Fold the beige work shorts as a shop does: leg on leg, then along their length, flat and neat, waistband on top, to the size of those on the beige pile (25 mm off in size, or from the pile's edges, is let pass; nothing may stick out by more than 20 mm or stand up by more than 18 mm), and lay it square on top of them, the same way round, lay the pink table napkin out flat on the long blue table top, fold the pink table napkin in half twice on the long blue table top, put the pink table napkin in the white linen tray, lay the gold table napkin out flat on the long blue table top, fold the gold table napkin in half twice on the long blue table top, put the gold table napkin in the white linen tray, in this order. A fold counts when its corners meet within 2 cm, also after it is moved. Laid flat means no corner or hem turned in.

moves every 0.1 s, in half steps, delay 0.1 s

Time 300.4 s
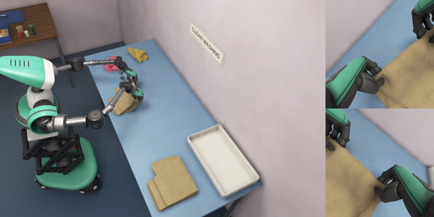C551 R455854565487599501589511545003t519541623i521561626m504557625r487554623l472553610e404801475 L442854609490599492401489487002t518456621i522437625m504440626r487445622l472443609e340817619

R478458493500498500500i499476490r500498499l500499500 L478456493i498521492
R478456493m501490495 L477456491500498500500e485484519
R479456491 L477458491500498498500e485482519
R479458491500500498500 L477456491
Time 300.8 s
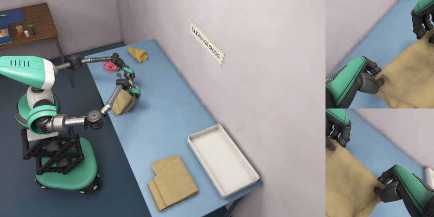C551 R450845564488599502588510546003t519541623i521561627m504557625r487553623l472553610e404797472 L437845607491599492401489487002t517456621i520437626m504440626r487445622l472443609e336815622

R481454491 L478454493
R481456491500498500500 L480456493
R484454493500498500500 L482456493502498498500
R483456491500498498500 L481454491t502475487
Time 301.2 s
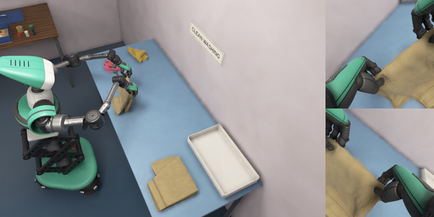C551 R446836562489599502588509546003t519541623i521561627m505557625r487553622l472553609e404793469 L433836606492599492401490486002t517456621i520437626m504440626r487445622l472444609e334812625

R483454491500498496500 L481454491502498498500
R484454493500498496500 L481452491500496498500m500511495
R486454493502498498500 L481454491500496496500r500501500
R486454493502498498500 L482454493
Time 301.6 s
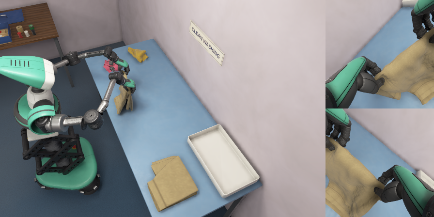C551 R443826561491600502588507547003t519541623i521561627m505557625r487553622l472553609e404789466 L429827604494600493401493484002t517456621i520437626m504440626r487445622l472444609e333809627

R486454493500498498500 L482454493502498498500
R486452493500498496500 L483452491502498498500l500501500
R486454493 L484454493502498498500
R486454493502498498500 L484452493502498496500
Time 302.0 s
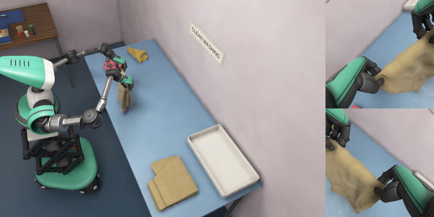C551 R441818560493600503587505549003t519541623i521561627m505557625r487553622l472553609e403785464 L426818602496600494402495483002t517456621i520437626m503440626r487445622l472444609e332806628

R488454493502496498500 L484452493
R488452493 L484452493500498498500
R490454495500498496500 L484454493500498498500
R490460497 L486460493502498498500e498478502
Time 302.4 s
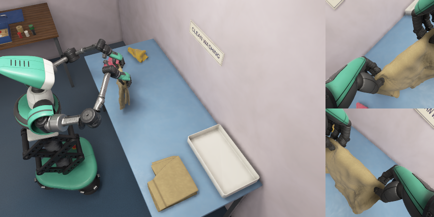C551 R438807558495600504586503551003t519541623i521561627m505557625r487553622l472553609e402782463 L422808601498600494402497481002t517456621i520437626m503440626r487445622l472444609e332802628

R492466497500498498500 L490466495502498498500
R494474496 L492474497
R496482496 L496482496
hold
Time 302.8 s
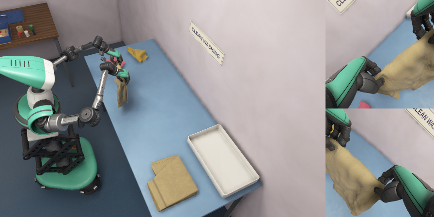C551 R436800558496600504586501552003t519541623i521561627m505557625r487553622l472553609e401779463 L420801600500600495402499480002t517456621i520437626m503440626r487445622l472444609e332799628

hold
hold
hold
L498498500
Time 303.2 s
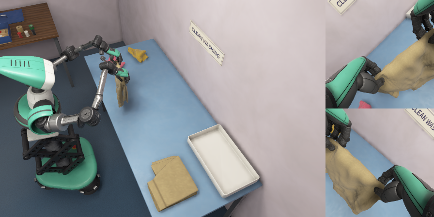C551 R436800557496600504586501552003t519541623i521561627m505557625r487553622l472553609e401779463 L420800599500600495402499480002t517456621i520437626m503440626r487445622l472444609e332798628

hold
hold
hold
hold
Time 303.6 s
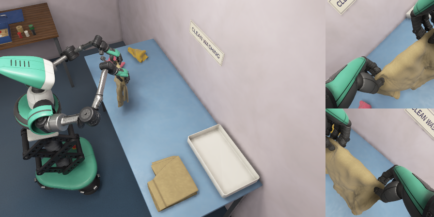C551 R436800557496600504586501552003t519541623i521561627m505557625r487553622l472553609e401779463 L420800599500600495402499480002t517456621i520437626m503440626r487445622l472444609e332798628

hold
hold
hold
hold
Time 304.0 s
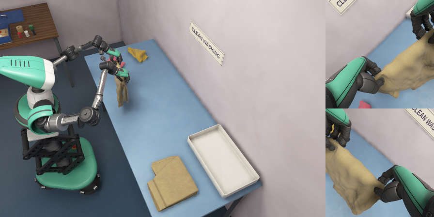C551 R436800557496600504586501552003t519541623i521561627m505557625r487553622l472553609e401779463 L420800599500600495402499480002t517456621i520437626m503440626r487445622l472444609e332798628

hold
hold
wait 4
B501497500
B501492500
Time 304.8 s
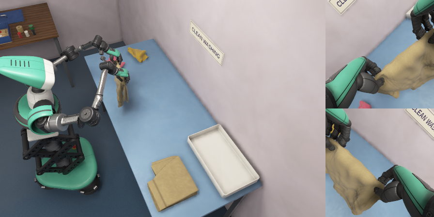C551 R436800557496600504586501552003t519541623i521561627m505557625r487553622l472553609e401779463 L420800599500600495402499480002t517456621i520437626m503440626r487445622l472444609e332798628

B502486500
B504480501
B505473501
B506467501
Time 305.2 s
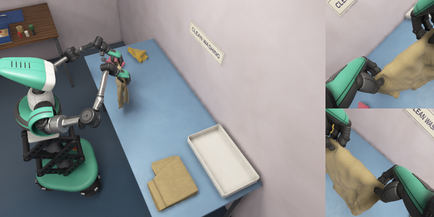C551 R439800553496600504586501552003t519541623i521561627m505557625r487553622l472553609e404779459 L422800595500600495402499480002t517456621i520437626m503440626r487445622l472444609e335798624

B507462500
B508457501
B509452501
B509447501
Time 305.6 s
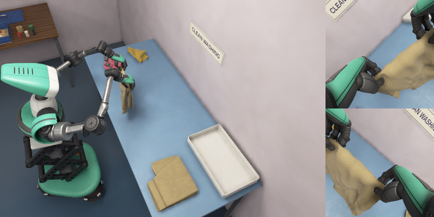C551 R447800540496600504585501552003t519541623i521561627m505557625r487553622l472553609e413779446 L431800582500600495402499480002t517456621i520437626m503440626r487445622l472444609e343798610

B510443501
B511439502
B512436502
B512433501
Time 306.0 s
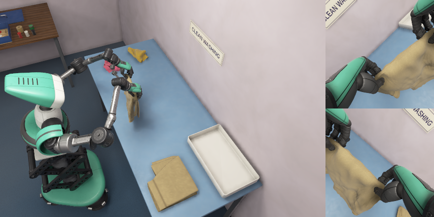C551 R460800521496600504585501552003t519541623i521561627m505557625r487553622l472553609e426779426 L444800563500600495402499480002t517456621i520437626m503440626r487445622l472444609e356798591

B513430501
B513428502
B514426502
B513426502
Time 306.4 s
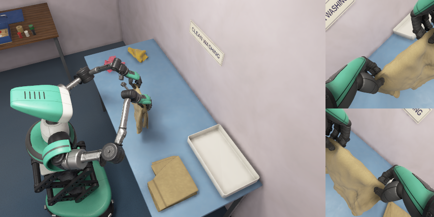C551 R477800497496600504585501553003t519541623i521561627m505557625r487553622l472553609e443779402 L460800539500600495402499479002t517456621i520437626m503440626r487445622l472444609e372798566

B514425502
B513426501
B514426501
B513428502
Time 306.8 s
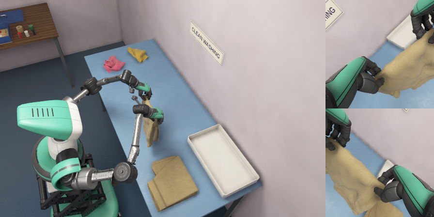C551 R495800471496600504585501553003t519541623i521561627m505557625r487553622l472553609e461779376 L478800513500600495402499479002t517456621i520437626m503440626r487445622l472444609e389798540

B513429502
B512431501
B512434501
B511437502
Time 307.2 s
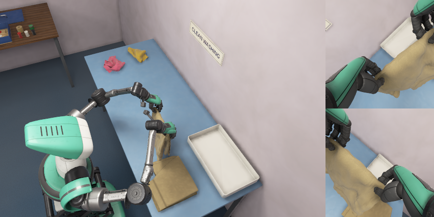C551 R512800446496600504585501553003t519541623i521561627m505557625r487553622l472553609e479779351 L495800488500600495402499478002t517456621i520437626m503440626r487445622l472444609e406798514

B511441502
B510445501
B509450501
Rt501530485 B508454501
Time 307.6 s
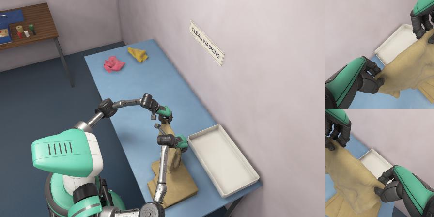C551 R526800425496600504584501554003t519541623i521561627m505557625r487553622l472553609e493779331 L509800467500600495402499478002t517456621i520437626m503440626r487445622l472444609e420798493

B508460501
B507465500
Rr500497499 B505471500
Rt501530484i499475490m500490495 B504476501
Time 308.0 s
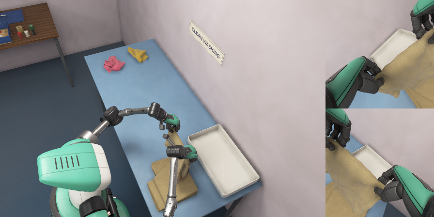C551 R536800411496600504584501554003t519541623i521561627m505557625r487553622l472553609e504779316 L519800452500600495403499478002t517456621i520437626m503440626r487445622l472444609e430798479

R496496502500500498500 B503483501
B502489500
hold
hold
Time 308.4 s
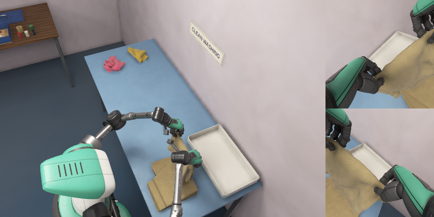C551 R540800405497600504584501554001t519542623i516560626m504556625r487552622l472553609e508779310 L523800446500600495403499477002t517456621i520437626m503440626r487445622l472444609e434798472

hold
hold
L500498498
hold
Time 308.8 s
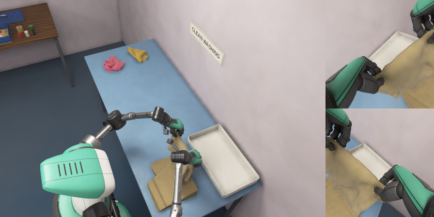C551 R540800405497600504584501554001t519542623i516560626m504556625r487551622l472553609e508779310 L523800447500600495403499478002t517456621i520437626m503440626r487445622l472444609e434798472

hold
R498498500
hold
hold
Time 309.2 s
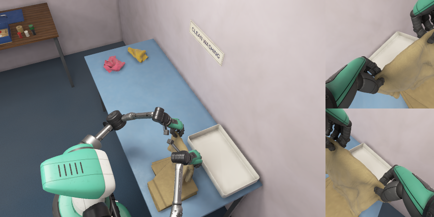C551 R541800405497600504584501554001t519542623i516560626m504556625r487551622l472553609e508779310 L523800446500600495403499478002t517456621i520437626m503440626r487445622l472444609e435798472

hold
hold
hold
hold
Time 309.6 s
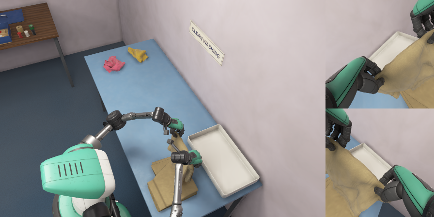C551 R541800405497600504584501554001t519542623i516560626m504556625r487551622l472553609e508779310 L523800446500600495403499478002t517456621i520437626m503440626r487445622l472444609e435798472

hold
hold
hold
hold
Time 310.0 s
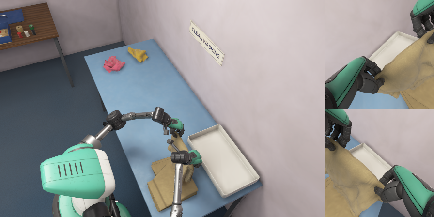C551 R541800405497600504584501554001t519542623i516560626m504556625r487551622l472553609e508779310 L523800446500600495403499478002t517456621i520437626m503440626r487445622l472444609e435798472

R494498494 L494498494
R487498489 L485498491
R479498483 L477498483
R471498478 L471498478
R464498472 L466498474
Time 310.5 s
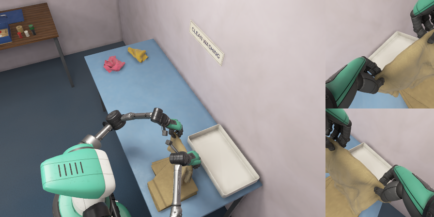C551 R538800403497600504584501554001t519542623i516560626m504556625r487551622l472553609e508779307 L521800444500600495403499477002t517456621i520437626m503440626r487445622l472444609e433799473

R460498469 L462500470500502500500
R460500467 L460500469
R458500469 L460498469
R460500469500502500500 L460498471
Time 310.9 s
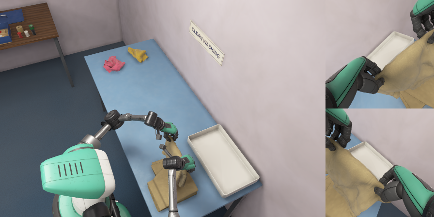C551 R530800397497600504584500554001t519542623i516560626m504556625r487551622l472553609e508779301 L513800438500600495402499478002t517456621i520437626m503440626r487445622l472444609e431800475

R460500469 L460500471
R458500469 L460502469
R458500469 L460500469
R458502469 L458500471500502500500e485498509
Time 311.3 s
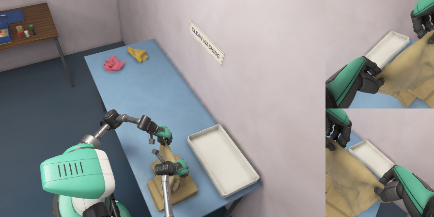C551 R522800391498600505585500553001t519542623i516560626m504556625r487551622l472553609e506780294 L505801432500600495402499478002t517456621i520437626m503440626r487445622l472444609e429801476

R458502471 L458500473e485496509
R456502473 L458502473e481492511
R456504473 L456502475500500500500e475486514
R456504475 L456504477e477488512
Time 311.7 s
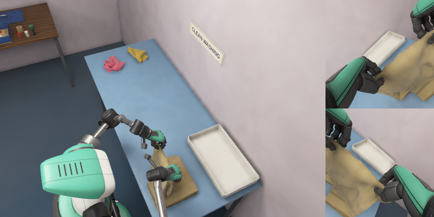C551 R513801384498600505585500553001t519542623i516560626m504556625r487551622l472553609e505780289 L496801426501600495402500479002t517456621i520437626m503440626r487445622l472444609e426800478

R456508477498502502500 L457506479498500502500e481492509
R457512479 L457510479e479492509
R457516479498500504500 L457516481498500504500e473484510
R459518481498500504500 L459518481498500504500e475490510
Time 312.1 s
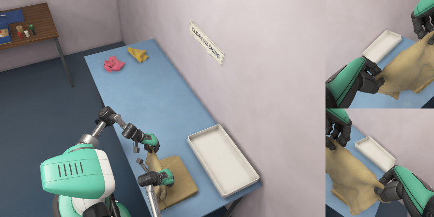C551 R504803380497600504585500553001t519542623i516560626m504556625r487551622l472553609e503780285 L487803421500600495402499479002t517456621i520437626m503440626r487445622l472444609e421798480

R461524481498500504500 L461522482498500504500
R467526484498500504500 L467526484498500504500
R475524488498500504500 L475526488
R484520493 L484520493498500502500
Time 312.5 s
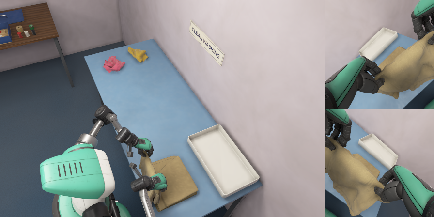C551 R495808376494600503585503553001t519542623i516560626m504556625r487551622l472553609e503781282 L479808418498600494402497479002t517456621i520437626m503440626r487445622l472444609e416798481

R490516495498500502500 L488514497
L494508498
L498502498
hold
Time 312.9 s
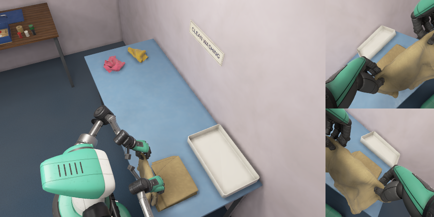C551 R493811375493600503585505553001t519542623i516560626m504556625r487551622l472553609e503782281 L476811417497600493402495479002t517456621i520437626m503440626r487445622l472444609e415799482

hold
hold
hold
hold
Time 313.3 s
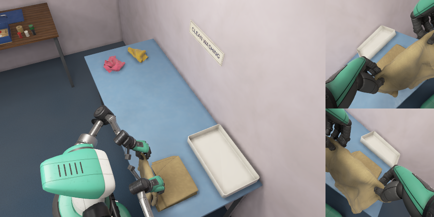C551 R493811375493600503585505553001t519542623i516560626m504556625r487551622l472553609e503782281 L476812416497600493402495479002t517456621i520437626m503440626r487445622l472444609e415799482

hold
R500504500498500502500 L500502500500500502500
R502510500 L502508502
R504516500498500504500 L506516502498500504500
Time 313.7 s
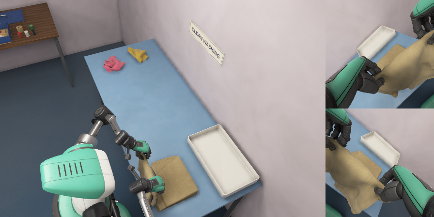C551 R493812375492600502585505553001t519542623i516560626m504556625r487551622l472553609e503782281 L476812416496600493402495479002t517456621i520437626m503440626r487445622l472444609e415799482

R508520501498500504500 L508522501498500506500
R512526503498502506500 L510526503498500506500
R514528503498502506500 L512528505498500506500
R514530503496500506500e502508498 L514528507496500506500
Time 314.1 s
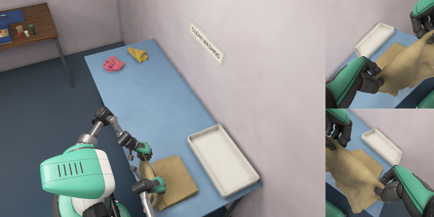C551 R494816375489599501585509553001t519542623i516560626m504556625r487551622l472553609e503785281 L478816417493599492402491480002t517456621i520437626m503440626r487445622l472444609e415801482

R514530505496500506500 L516528507496500506500
R514528507496500506500 L516528507498500506500
R516528507498500506500 L516528507498500506500
R518528507498500506500 L517528509498500506500
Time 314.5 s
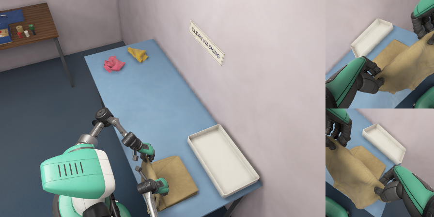C551 R497823376484599499584514552001t519542623i516559626m504556625r487551622l472553609e504787282 L481823418488599490403486480002t517456621i520437626m503440626r487445622l472444609e416804482

R518526507496500506500 L517528509496498506500
R519526509496500506500 L519526509496500506500
R521526509498502506500 L521524511498500506500
R521524509498502506500 L521524511498500504500
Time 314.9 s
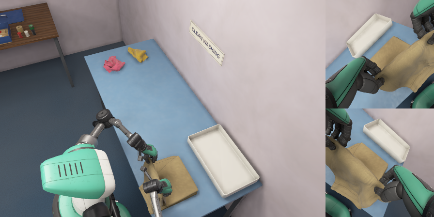C551 R501829378479598497583519552001t519542623i516559626m504556625r487551622l472553609e505790283 L485829420483598488404481481002t517456621i520437626m503440626r487445622l472444609e416807481

R521524509498500504500 L521526511498500504500
R523524511496500504500 L521524511498498504500e504504498
R523524511496500506500 L521522511498500506500e506502498
R523522511498500506500 L523522513498500506500
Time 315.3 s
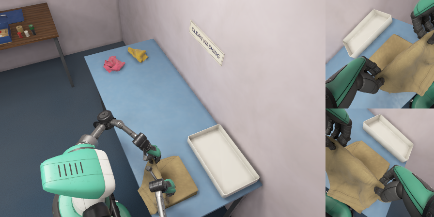C551 R506834380476597495582523552001t519542623i516559626m504556625r487551622l472553609e506792285 L489834422479597486405477481002t517456621i520437626m503440626r487445622l472444609e418809481

R525522510498500504500 L525522512498500506500
R525520510498500504500 L525520512498498504500
R525518510498500504500 L525520512498500504500
R525518510498502504500 L525520512498500504500
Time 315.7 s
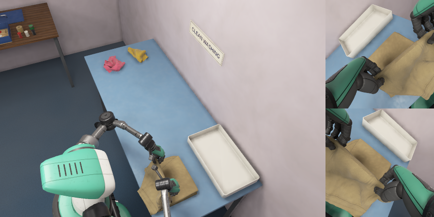C551 R511839382472596494581527551001t519542623i516559626m504556625r487551622l472553609e507794287 L494839424475596485406472481002t517456621i520437626m503440626r487445622l472444609e420811479

R527518512498502504500 L525518512498500504500
R527518512498500504500 L525518512498500504500
R525520512498500504500 L525518512498500504500
R525520510498500504500 L525518512498498504500
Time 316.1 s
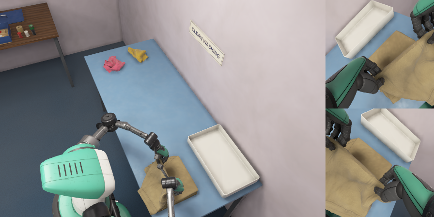C551 R516843385468595493580531551001t519542623i516559626m504556625r487551622l472553609e508796290 L499843427472594484407469482002t517456622i520437626m503440626r487445622l472444609e423812478

R527518510498500504500 L525518512498498504500
R527516512498500504500 L527518512498500504500
R527518512498500504500 L527518512
R525520512498500504500 L525518514498500504500
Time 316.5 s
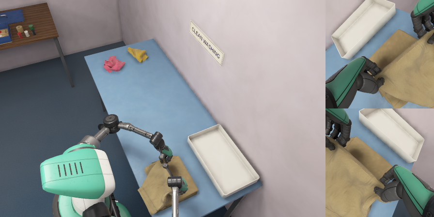C551 R522847387465593491579534550001t519542623i516559626m504556625r487551622l472553609e509798294 L505847429468593482408465482002t517456622i520437626m503440626r487445622l472444609e426814476

R525518510498502504500 L525518512498500504500
R525518510498502504500 L525518512498498504500
R525520510 L525520512
R525520512498500502500 L525520512500500502500
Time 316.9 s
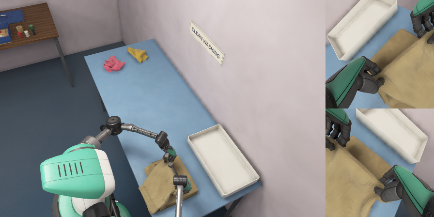C551 R526850389462592490578537550001t519542623i516559626m504556625r487551622l472553609e510800298 L510850431466592481409463483002t517456622i520437626m503440626r487445622l472444609e430815474

R525520512498500502500 L525520512500500502500
R525520512498500504500 L525518512498500504500
R525520510 L523520513
R525520510500500502500 L523520513498500502500
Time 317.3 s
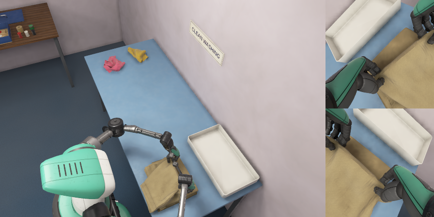C551 R532855392460591489577540549001t519542623i516559626m504556625r487551622l472553609e511802303 L515855434464591480410461483002t517456622i520437626m503440626r487445622l472444609e433816471

R525520510500500502500 L523520513500500502500
R523518511498500502500 L523518511500500504500
R519516509498502502500 L519516509
R514512507 L512512507498498502500
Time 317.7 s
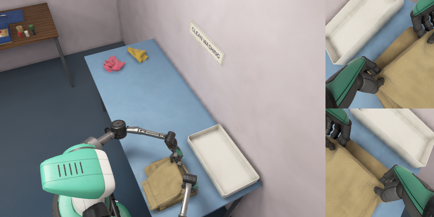C551 R537860394458590488576542549001t519542623i516559626m504556625r487551622l472553609e512804307 L521860436461590480411458483002t517456622i520437626m503440626r487445622l472444609e437817468

R510506503500500502500 L508508505
R504502502 L504502504500500500500
L502500502
hold
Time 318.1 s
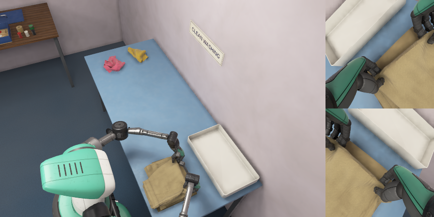C551 R540862396456589488575544549001t519542623i516559626m504556625r487551622l472553609e512805309 L523862437460589479412457483002t517456622i520437626m503440626r487445622l472444609e439817466

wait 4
R502500500
R504500502 L502500502
R508502505 L504502506500498500500
R510502507498498500500 L506502506
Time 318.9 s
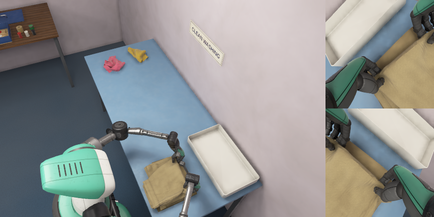C551 R540862396456589488576543549001t519542623i516559626m504556625r487551622l472553609e512805310 L523862437460589479411457483002t517456622i520437626m503440626r487445622l472444609e439817466

R510504507 L508502505500498502500
R512504507500498500500 L508504507500498502500
R514506507500498500500 L508506507500496500500e506494498
R514506507500498502500 L508506507500496500500
